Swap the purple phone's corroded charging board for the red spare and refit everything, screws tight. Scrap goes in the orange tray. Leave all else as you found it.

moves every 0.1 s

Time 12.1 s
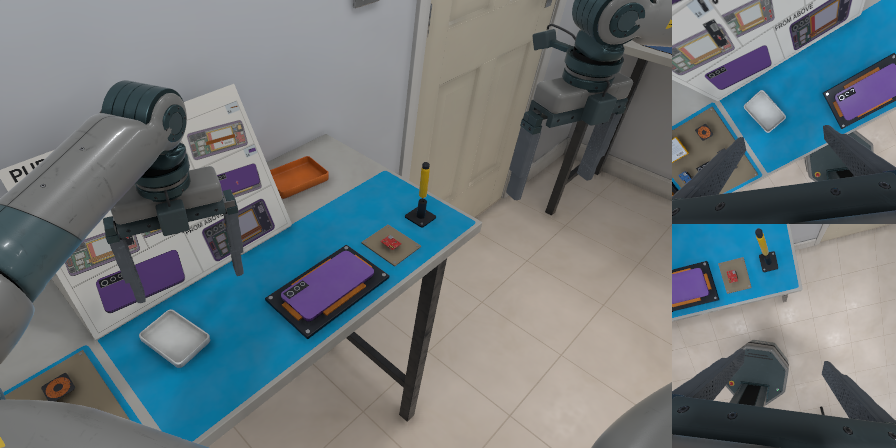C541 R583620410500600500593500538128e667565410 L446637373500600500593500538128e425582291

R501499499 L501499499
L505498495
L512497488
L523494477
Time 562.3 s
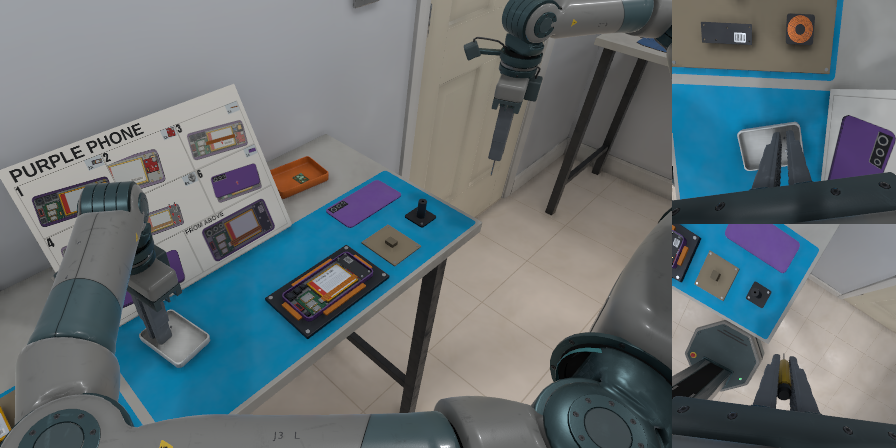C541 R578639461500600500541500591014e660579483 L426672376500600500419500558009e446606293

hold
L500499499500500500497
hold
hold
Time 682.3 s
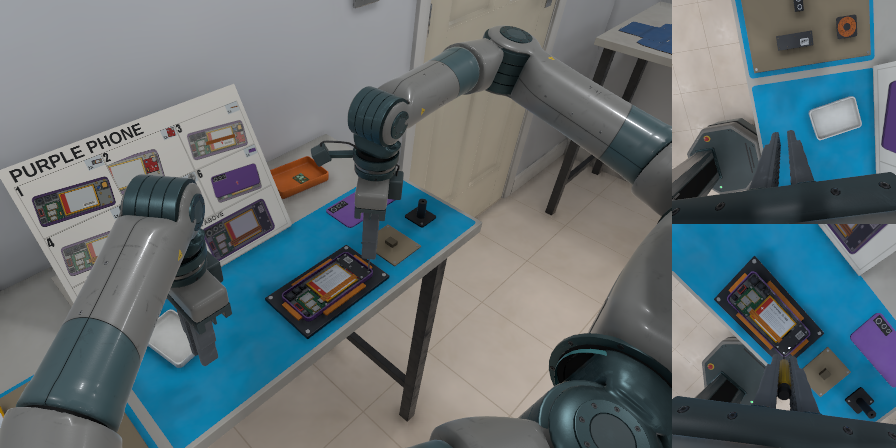C541 R513657410500600500508500600014e575593468 L452654354500600500431500573013e450602271

R501507500500491500500
R501505500500525500500
R501505500500551500500
R502505501500566501500e502493500
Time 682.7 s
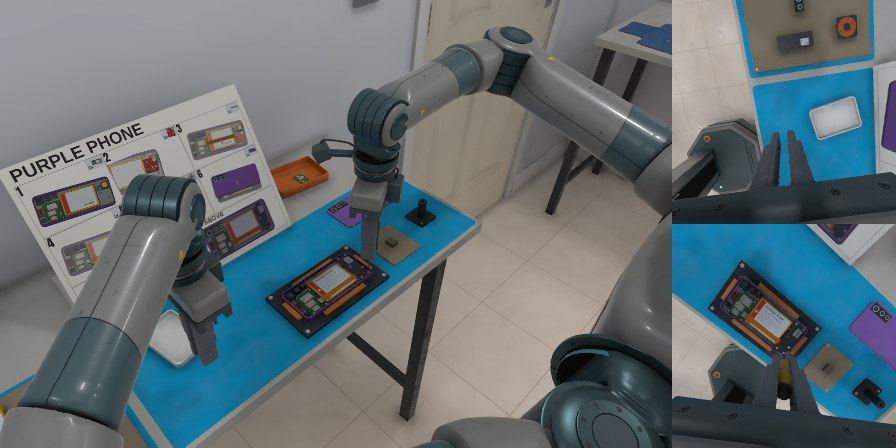C541 R513657410500600501537499593014e575593468 L452654354500600500431500573013e450602271

R502505501500571501500e503490500
R502505501500571501500e504488500
R502505501499571500500e502491499
R502505501500572500500e502491499
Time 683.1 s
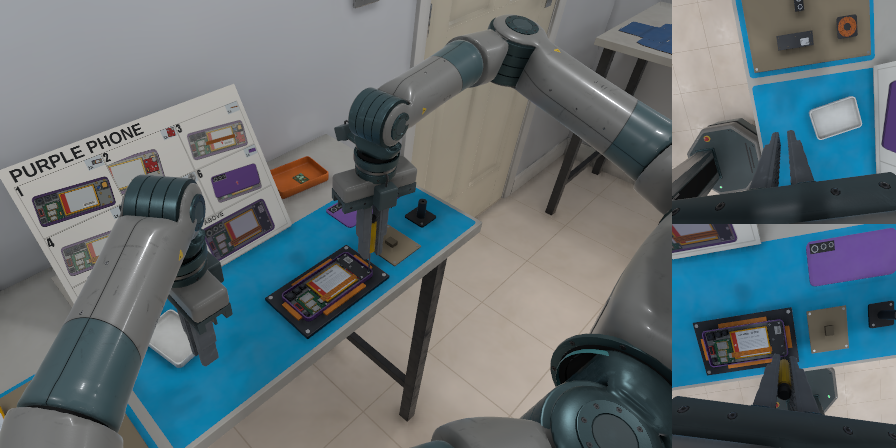C541 R514657410500600500594500534014e576588467 L452654354500600500431500573013e450602271

R502505500500572500500e501490498
R502505500500572500500e501488497
R502505500500571500500e502487497
R502505500500572500500
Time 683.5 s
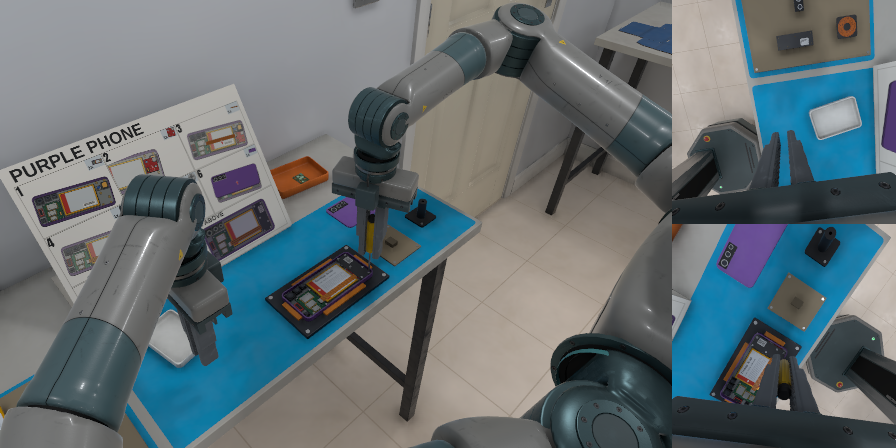C541 R514657410500600500588500452014e577583466 L452654354500600500431500573013e450602271

R502505500500572500500
R502505500501572500500
R502505500501571500500e500485494
R502505500501571500500e500483493
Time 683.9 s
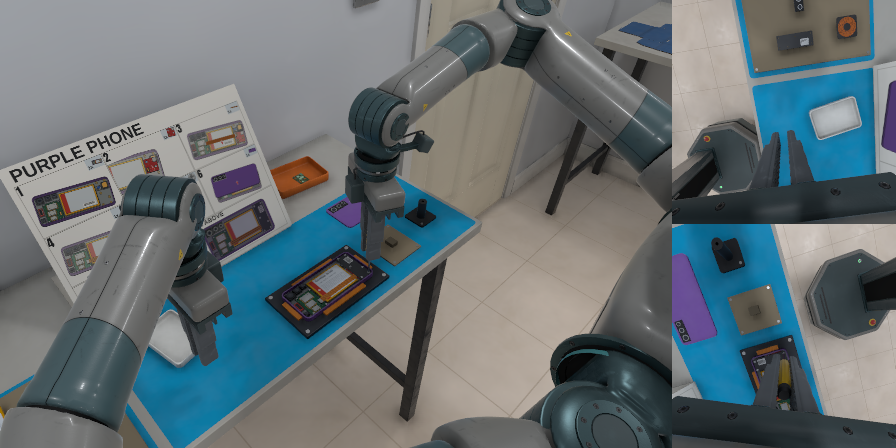C541 R514657410500600500521500402014e577578465 L452654354500600500431500573013e450602271

R502505500500572500500e501483493
R501505500500573500500e500483492
R501505500500574500500e500481490
R501505500500574500500
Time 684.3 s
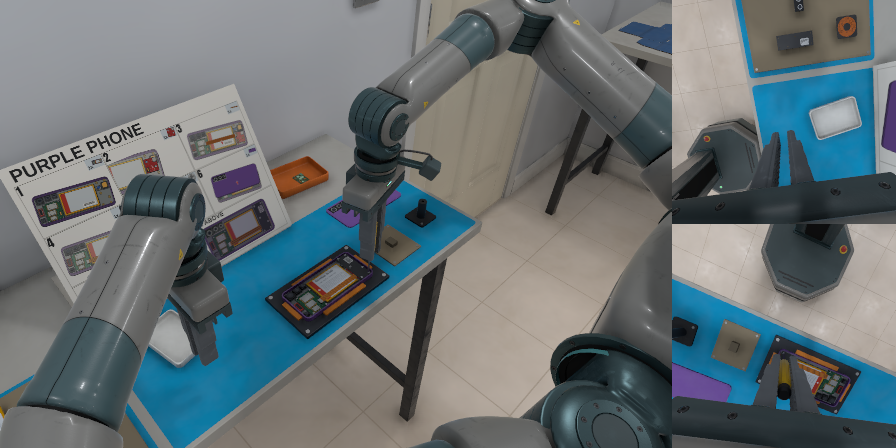C541 R514657410500600500439500421014e578571462 L452654354500600500431500573013e450602271

R501505500501575500500
R501505500501575500500
R501505500500575500500
R501505501500575500500
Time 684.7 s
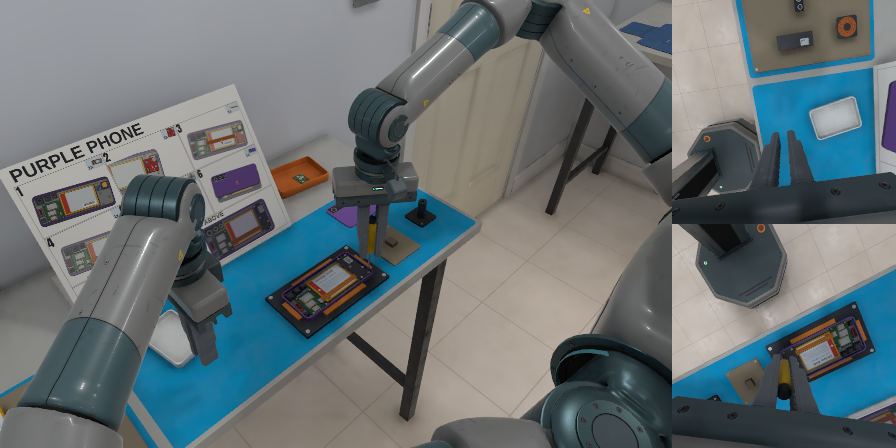C541 R513657409500600500400500498014e579563457 L452654354500600500431500573013e450602271

R502505501500575500500e498476481
R502505500500562500500
R502505500500539500500
hold
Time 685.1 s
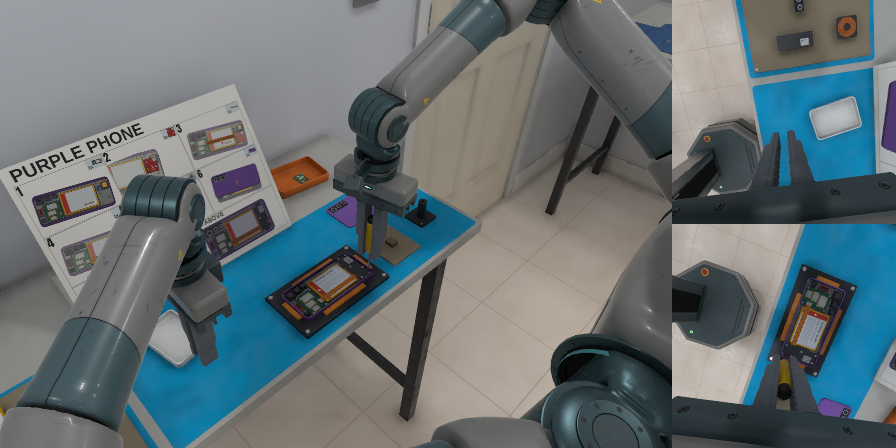C541 R513657410499600500419499559014e579555452 L452654354500600500431500573013e450601271

hold
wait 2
R502500500500500500500
R502497500500495500500
R502496500500474500500
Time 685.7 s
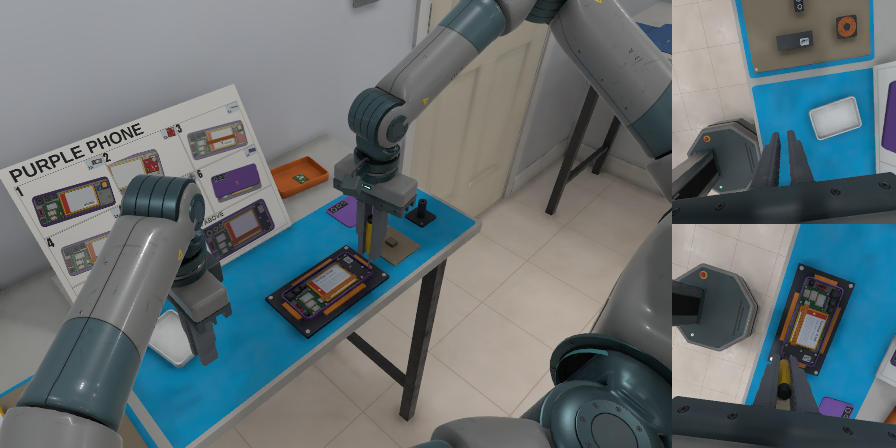C541 R513657410500600500419499559014e579554451 L452654355500600500431500573013e450602271

R502496500500451500500
R502498500500434500500
R502499500500428500500
R502499500500427500500
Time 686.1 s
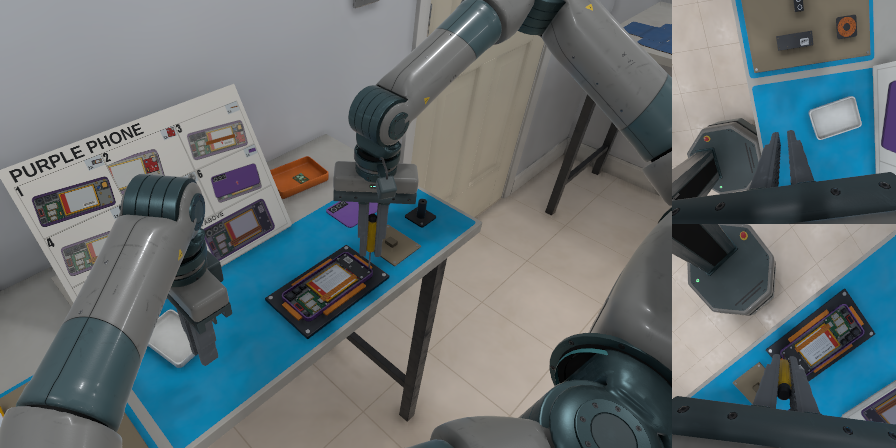C541 R514656410500600500400500494014e579562457 L452654355500600500431500573013e450601271

R501499500500427500500
R501499500500427500500e497524512
R502500501500427500500
R502500500500426500500
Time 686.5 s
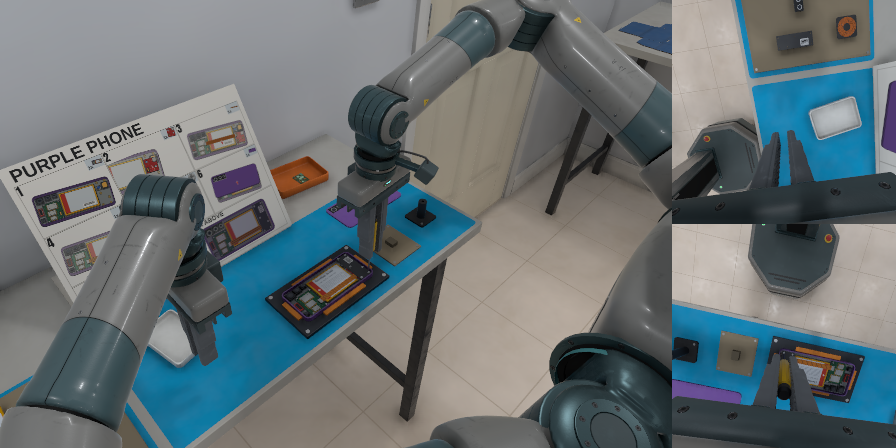C541 R514656410500600500441500419014e578570462 L452654355500600500431500573013e450601271

R502500501500426500500
R501500500500428500500
R501499501500429500500e497519506
R501499500500430500500
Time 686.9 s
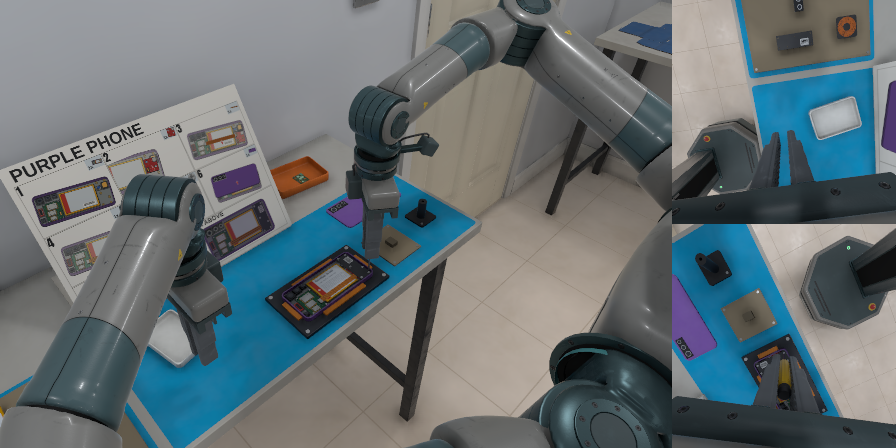C541 R514657410500600500525500403014e578578465 L452654355500600500431500573013e450601271

R501499501500430500500
R501500500500430500500
R501500500500430500500e497518504
R501500500500430500500
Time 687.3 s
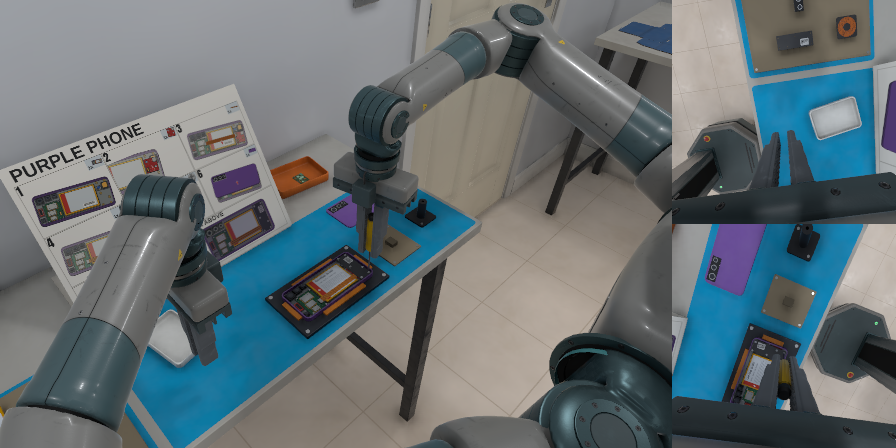C541 R514657410500600500589500455014e577584467 L452654355500600500431500573013e450602271

R501499500500430500500
R501499500500430500500e497514502
R501500500500430500500
R501499500500430500500
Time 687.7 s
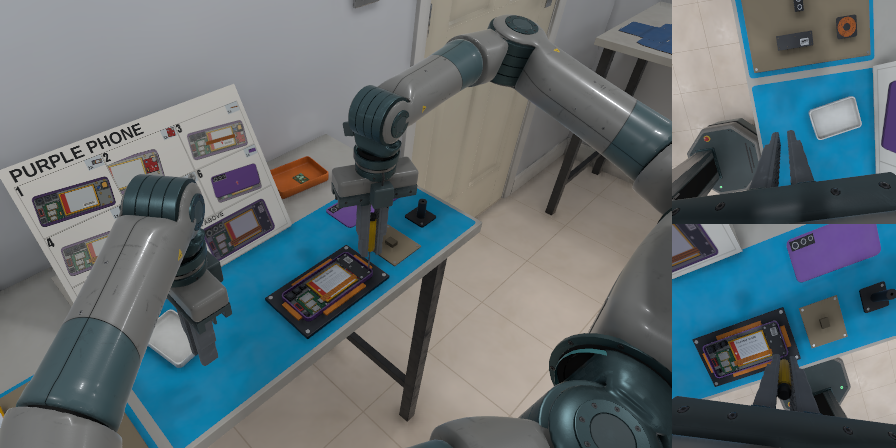C541 R513656410500600500593500537014e576589468 L452654355500600500431500573013e450602271

R501500499500430500500
R501499499501430500500
R501500499501430500500e496512500
R501501499501438500500
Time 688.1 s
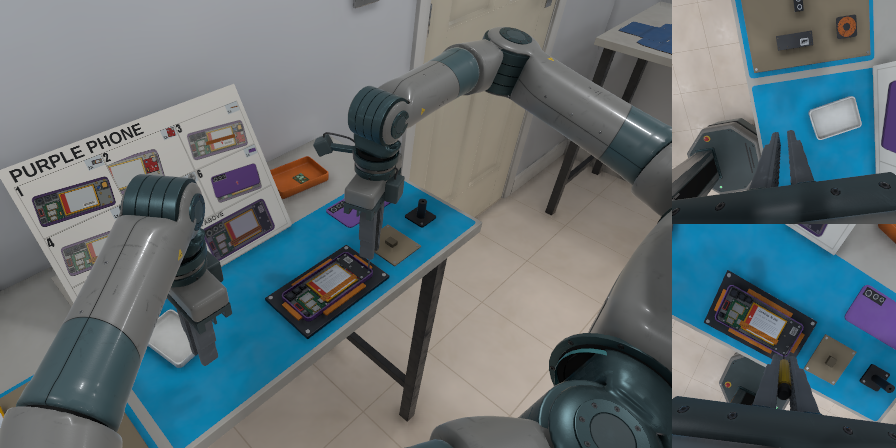C541 R513657410500600500533500594014e575594468 L452654355500600500431500573013e450602271

R501505500500460500500
R502507500500490500500
R502505501500526500500
R502506501500552500500
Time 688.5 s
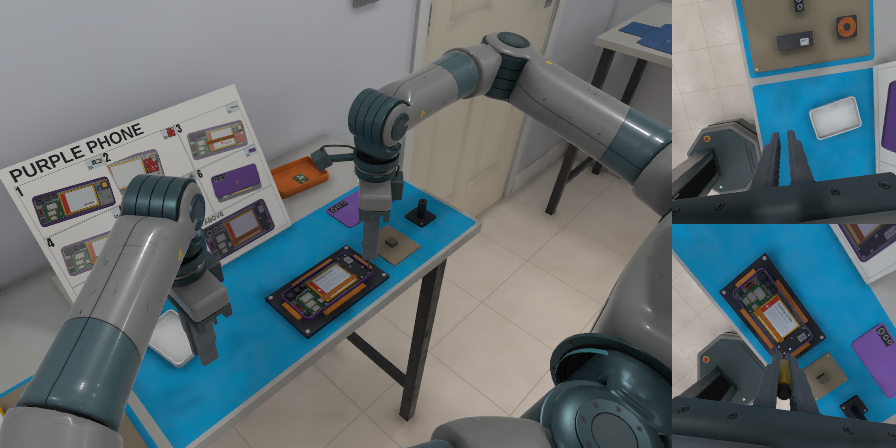C541 R513657410500600500510500599014e575596468 L452654354500600500431500573013e450601271

R502506501500566500500e502493500
R502506501500570500500e501492499
R502506501500571500500e502490499
R502506501500572500500e502490499
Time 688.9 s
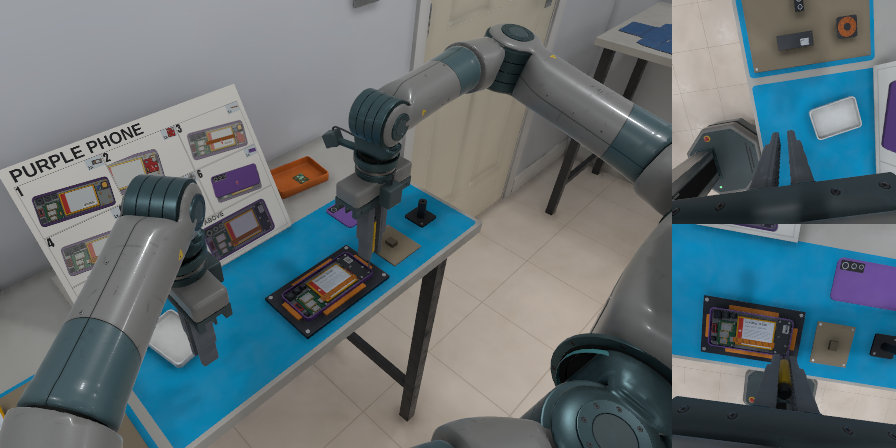C541 R513657410500600501578500562014e575592468 L452654354500600500431500573013e450602271

R502506501499572500500
R502505500500572500500
R502505500500572500500
R502505500500572500500
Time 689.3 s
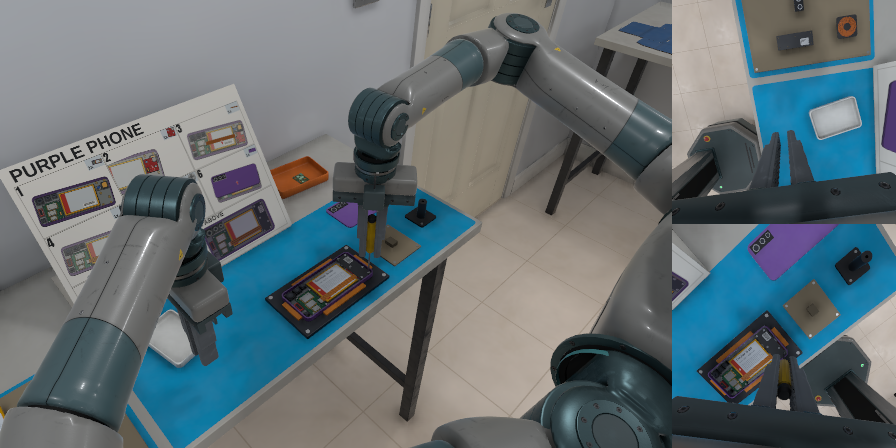C541 R514657410500600500598500481014e576587467 L452654354500600500431500573013e450602271

R502505500500571500500e502488498
R502505500500571501500e502487497
R502505500500572501500e501487496
R502505500500572500500e501487496
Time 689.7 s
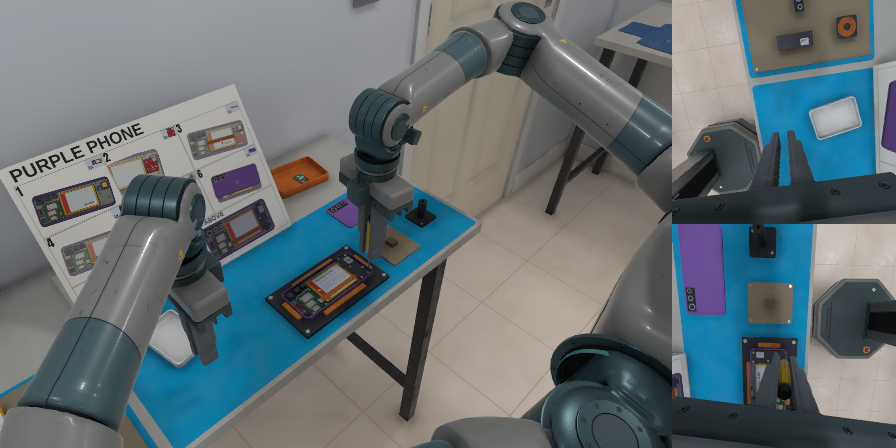C541 R514657410500600500551500414014e577582466 L452654354500600500431500573013e450602271

R502505500500572500500e501486495
R501505500500572500500e500485494
R501505499500572500500e500484493
R501505500500572500500e500484493
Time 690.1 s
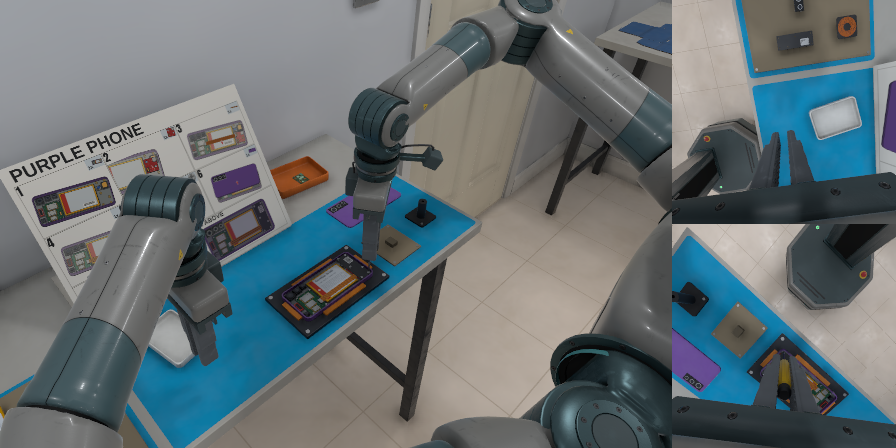C541 R514657410500600500468500405014e578576464 L452654354500600500431500573013e450602271

R501505500500572501500e500484492
R501505500500573501500e500483491
R501505500500574500500e500481489
R501505500500575500500
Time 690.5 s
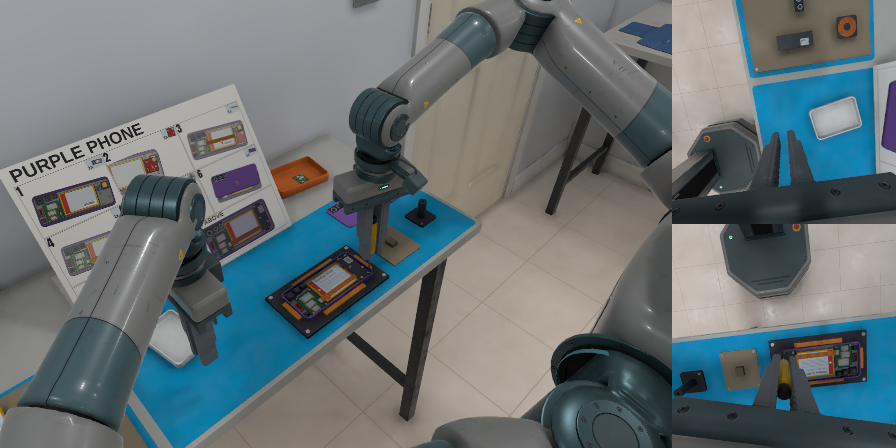C541 R514657409500600500407500463014e578569461 L452654354500600500431500573013e450602271

R501505500500575500500
R501505500501575500500
R501505500500564500500
R501505501500541500500
